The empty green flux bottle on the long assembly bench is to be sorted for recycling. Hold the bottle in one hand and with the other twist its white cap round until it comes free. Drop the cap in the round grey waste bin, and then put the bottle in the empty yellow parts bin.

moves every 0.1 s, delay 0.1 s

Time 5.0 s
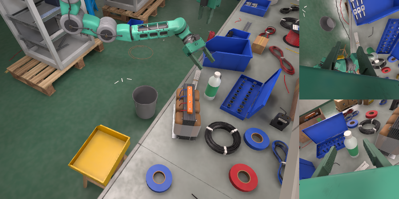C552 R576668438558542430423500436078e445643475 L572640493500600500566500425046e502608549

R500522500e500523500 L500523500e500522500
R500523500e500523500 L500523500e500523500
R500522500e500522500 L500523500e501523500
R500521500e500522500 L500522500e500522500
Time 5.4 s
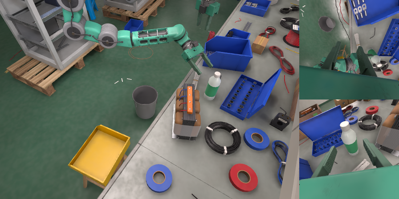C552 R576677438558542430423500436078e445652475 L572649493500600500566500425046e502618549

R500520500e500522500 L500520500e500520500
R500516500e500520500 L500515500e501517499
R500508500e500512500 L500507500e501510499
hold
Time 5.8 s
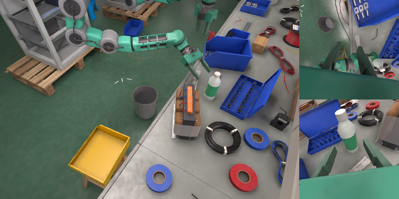C552 R576684438558542430423500436078e445659475 L572656493500600500566500425046e502624548

hold
L500501500
hold
hold
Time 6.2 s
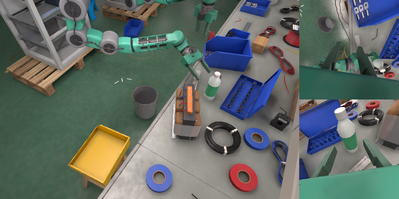C552 R576684438558542430423500436078e445659475 L572656493500600500566500425046e502624548

R503502497
R506505492
R512509485
R517513478
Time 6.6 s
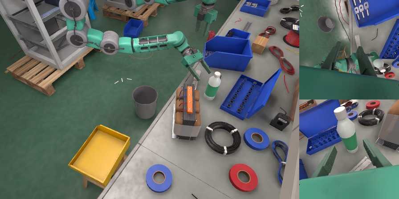C552 R577686436558542430423500436078e447659474 L572656493500600500566500425046e502624548

R521516473
R523517471500500501500
R520515475
R515510481500500500467
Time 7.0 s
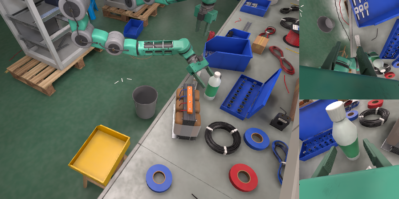C552 R586692426557542430423499437078e457657471 L572656493500600500566500425046e502624548

R507506490
R503504496
hold
R500501500
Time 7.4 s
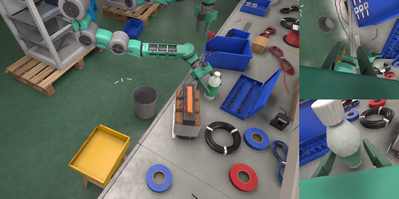C552 R589694422557542430423500437074e459656471 L572656493500600500566500425046e502624548

hold
hold
hold
hold
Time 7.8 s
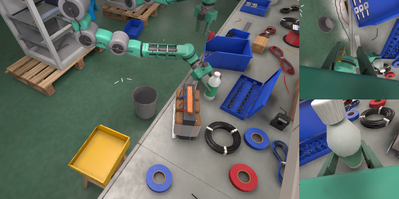C552 R589694422557542430423500437059e459656470 L572656493500600500566500425046e502624548

hold
R500496500
R500492500
R499485501
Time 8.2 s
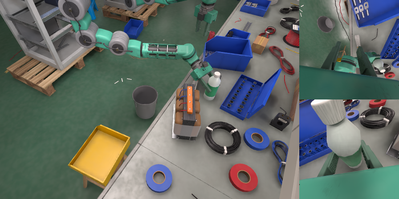C552 R589693422557542430423500437058e459656470 L572656493500600500566500425046e502624548

R497482504 L500500499
R491481512 L497500496
R483486521 L494500491
R474493531 L488500482
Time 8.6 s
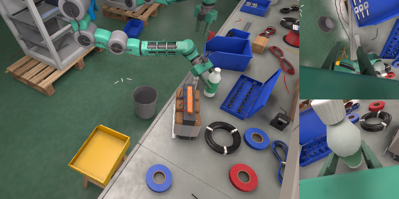C552 R587687425557542430423500437058e454656472 L571656492500600500566500425046e501624548

R467497539500500500500 L482500473
R463500544 L477500464
R461500546 L475501460
R462501545 L474500459
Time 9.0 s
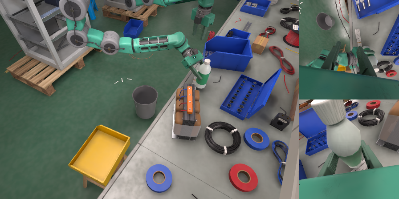C552 R573685440558542430423500436058e441660476 L564656480500600500566500425046e500624541

R465500543500500500500 L475500460
R472500534 L479500467
R480500524 L485500476499500501500
R489500514 L492499485
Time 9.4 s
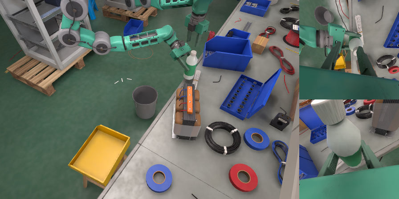C552 R560685455558543431423500436058e431661477 L555657466500600501566500425046e499623534

R496500507 L497500493
L499500498
hold
hold
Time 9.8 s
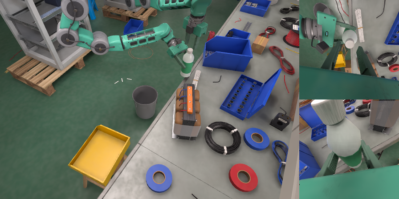C552 R558685458558542430423500436058e430661477 L554656463499600500566500425046e499623533

hold
L501502500
L501504500
L500509500
L500513499
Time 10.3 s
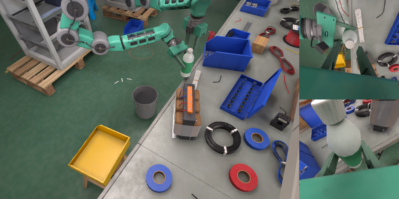C552 R558685458558542430423500436058e430661477 L554657463499600500566500425046e499624534

L500517499
L501517499500501499500
L501514500
L500510499
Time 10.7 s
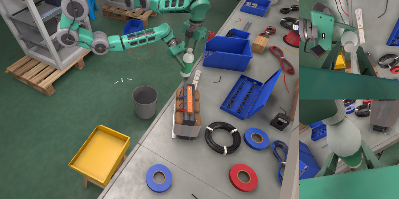C552 R558685458558542430423500436058e430661477 L554664463500600500566500425046e498629534

L500505500
hold
L500500500
L500500500500499500470
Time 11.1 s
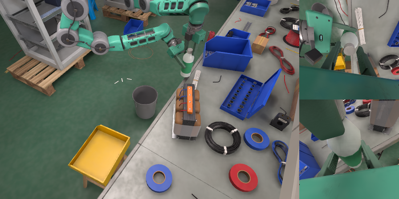C552 R558685458558542430423500436058e430661477 L554666463500600500566500425046e498630534

hold
hold
hold
hold
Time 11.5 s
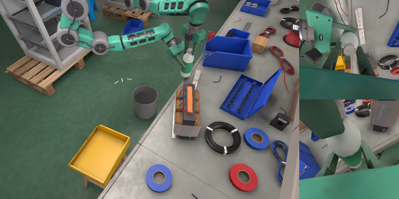C552 R558685458558542430423500436058e430661477 L554666463500600500566500425036e498630534

hold
hold
hold
hold
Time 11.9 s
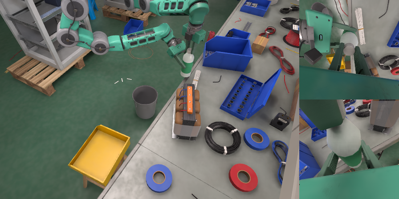C552 R558685458558542430423500436058e430661477 L554666463500600500566500425028e498630534

hold
L500500500500487500500
Re500501500 L500500500500471500500e501500499
L500500500500455500500
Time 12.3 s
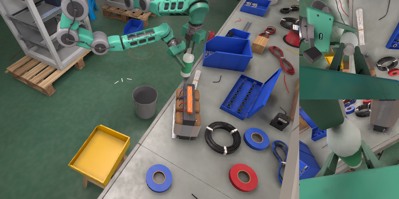C552 R558685458558542431423500436058e430661477 L554666463500600500578500437028e498630534

L500500500500445500500
L500500500500440500500e502507497
L500499500500439500500e501502498
L500499500500440500500e500500499
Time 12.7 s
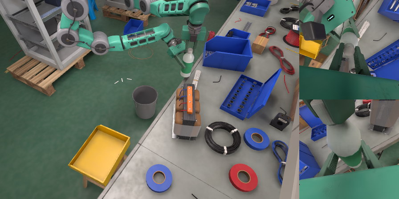C552 R558685458558543430423500436058e430661477 L554666462500600500599500510028e499632533

R499500500 L500499500500439500500e500500499
L500500500500439500500e500499499
L501499500500440500500e500498499
R500500500 L501499500500440500500e500499499
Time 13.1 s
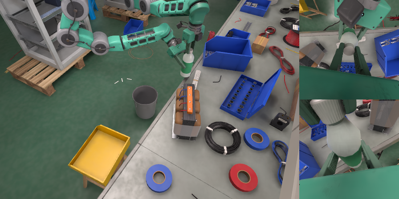C552 R558685458558543430423499436058e430661477 L554665462500600500559500581028e499632533

L501500500500440500500e500501499
L501500500500439500500e500500499
L501499500500439500500e500499499
L501499500500440500500e500500500
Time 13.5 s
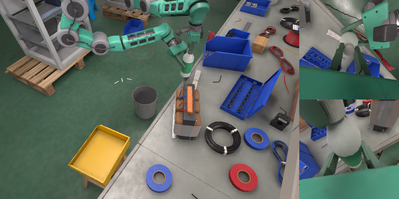C552 R558685458558543430423499436058e430662477 L554665462500600500480500598028e499632533

L501499500500440500500e500500500
L501499501500439500500e500500500
L501499501500439500500e500499500
L501500500500439500500e500500500
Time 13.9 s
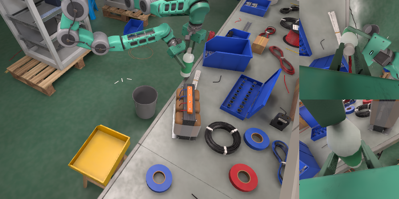C552 R558685458558542430423499436058e430662477 L554665462500600500414500552028e499632533

L501500500500440500500e500500500
L501499500500439500500e501500500
L500499501500440500500e499500500
L500499501500439500500e499500501
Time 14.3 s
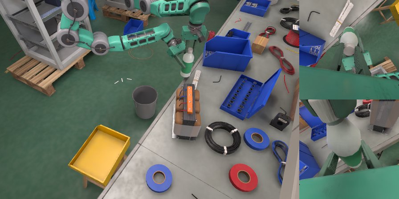C552 R558685458558542430423499436058e430662477 L554665462500600500404500472028e499632533

L500500500500441500500e500500500
L501500500500449500500e500500499
L501499500500459500500e500500500
L500497500500469500500
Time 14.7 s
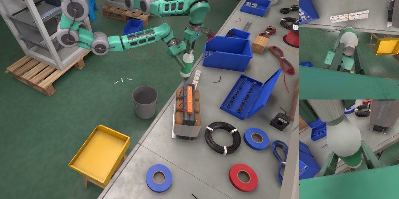C552 R558685458558542430423500436058e430662477 L554665462500600500445500416028e499632533

L500495501500477500500
L500496500500487500500
hold
hold
